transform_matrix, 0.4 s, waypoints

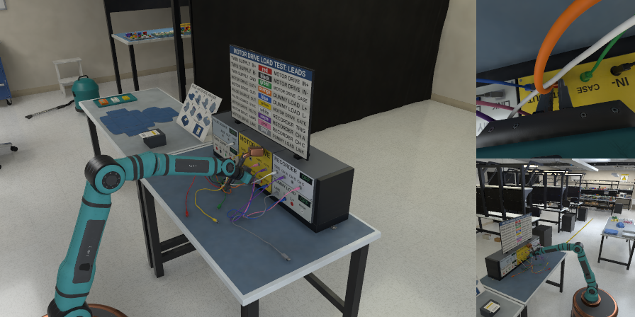R 1009 -46 81, 81 -11 -57, 14 99 0, 11. Camera -125 -1305 1070, 56 69 -46, 77 -64 -2
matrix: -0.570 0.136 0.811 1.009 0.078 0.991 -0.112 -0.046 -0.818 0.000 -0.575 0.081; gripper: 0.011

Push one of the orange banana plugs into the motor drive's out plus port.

matrix: -0.561 0.132 0.817 1.012 0.075 0.991 -0.108 -0.044 -0.824 0.001 -0.566 0.080; gripper: 0.000
